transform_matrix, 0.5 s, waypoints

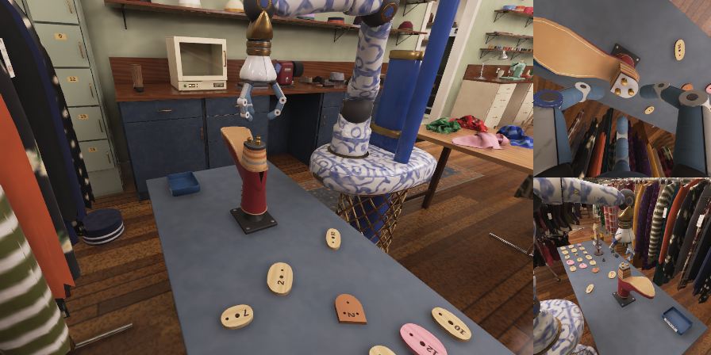R 500 72 1088, 0 0 -100, 0 100 0, 55, tips 0 -36 137, 31 18 137, -31 18 137. Base. Camera 803 688 1257, -43 -78 -46, -88 47 4
matrix: -1.000 0.000 0.000 0.500 0.000 1.000 0.001 0.072 0.000 0.001 -1.000 1.088; gripper: 0.055; thumb: 0.000 -0.036 0.137; index: 0.031 0.018 0.137; middle: -0.031 0.018 0.137
base: 0.000 0.000 0.000

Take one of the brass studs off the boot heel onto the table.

matrix: -1.000 0.000 -0.001 0.512 0.000 1.000 0.000 0.086 0.001 0.000 -1.000 1.082; gripper: 0.056; index: 0.032 0.018 0.138; middle: -0.032 0.018 0.138
